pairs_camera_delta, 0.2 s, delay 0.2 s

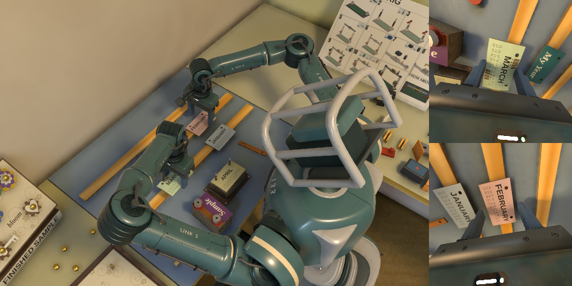R -46 -88 1352, -2 61 79, -82 -46 33, 67. L -116 105 1169, -3 61 79, -83 -46 32, 57. Base. Camera 1055, 3 -61 -79

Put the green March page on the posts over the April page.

R: position x=+0 y=+0 z=+0 | L: position x=+88 y=-33 z=-19 rotation rx=-0.3 ry=+1.4 rz=+1.3 grip=-1 | base forward=+0 left=+0 turn_left=+0.0
